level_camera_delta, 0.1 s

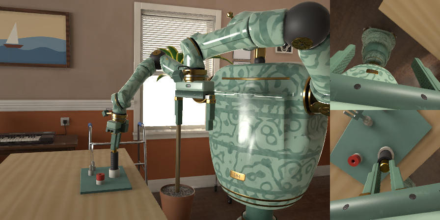R -217 288 1198, -15 99 6, 36 -1 93, 18. L 83 116 784, 0 100 0, -64 0 77, 110. Base. Camera 432, 0 10 99, 100 -2 0

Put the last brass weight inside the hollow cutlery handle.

R501507500500500500482 L500500500 B500500500
